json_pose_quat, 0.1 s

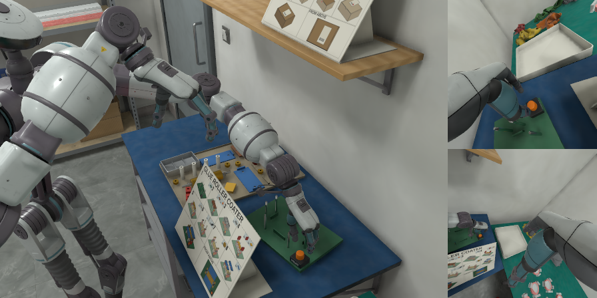R 641 -105 645, 0 0 -100, 100 0 0, 119, tips 21 -14 152, 30 130 154, 6 130 155. L 888 130 108, 1 0 -100, -86 51 -1, 27, tips 22 -28 154, 23 -95 157, 9 -55 87. Base. Camera 1058 -808 1118, -34 76 -56, 92 38 -6
{"right": {"position": [0.641, -0.105, 0.645], "rotation": [0.003, -0.707, -0.707, 0.000], "gripper": 0.119, "thumb": [0.021, -0.014, 0.152], "index": [0.030, 0.130, 0.154], "middle": [0.006, 0.130, 0.155]}, "left": {"position": [0.888, 0.130, 0.108], "rotation": [0.004, -0.496, 0.869, -0.005], "gripper": 0.027, "thumb": [0.022, -0.028, 0.154], "index": [0.023, -0.095, 0.157], "middle": [0.009, -0.055, 0.087]}, "base": [0.000, 0.000, 0.000]}

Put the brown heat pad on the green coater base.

{"right": {"position": [0.637, -0.106, 0.645], "rotation": [0.003, -0.707, -0.707, -0.001]}, "left": {"position": [0.885, 0.130, 0.126], "rotation": [0.002, -0.495, 0.869, -0.002], "gripper": 0.058, "thumb": [0.022, -0.005, 0.153], "index": [0.022, -0.110, 0.155], "middle": [0.009, -0.055, 0.093]}}
